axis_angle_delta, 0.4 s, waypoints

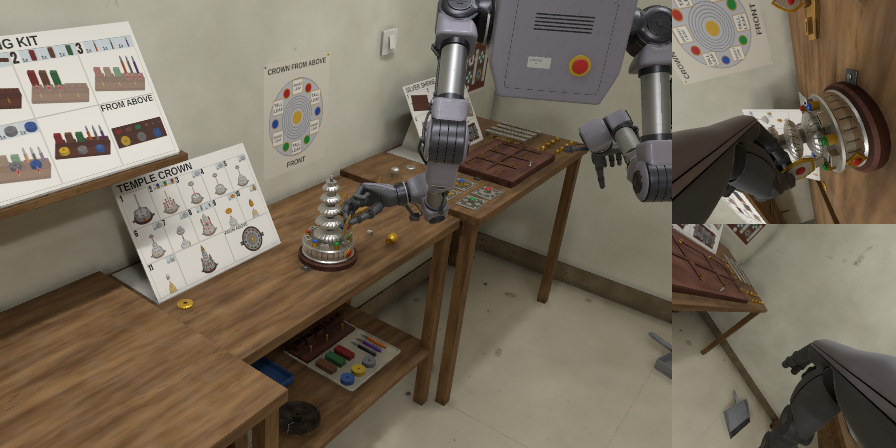R 308 -283 188, 12 -38 -92, 92 -30 25, 96, tips 15 -12 123, 26 105 124, 5 106 125, -16 106 122, -40 102 103. L -78 436 134, -74 55 -40, -56 -82 -11, 0, tips 15 -39 124, 21 -54 125, 5 -54 125, -12 -42 56, -28 -40 51. Base. Camera -1585 289 888, 89 11 -45, 15 -99 5

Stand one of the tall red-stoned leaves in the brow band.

right position: 0.0 0.0 0.0; thumb: 0.0 0.0 0.0
left position: 0.0 0.0 -0.5; rotation: -0.25 0.46 -0.85 2.6; thumb: 0.1 -1.0 -0.3; index: 0.0 0.6 -0.2; middle: 0.0 0.5 -0.3; ring: 0.0 0.0 0.0; little: 0.0 0.0 0.0
base: 0.0 0.0 0.0
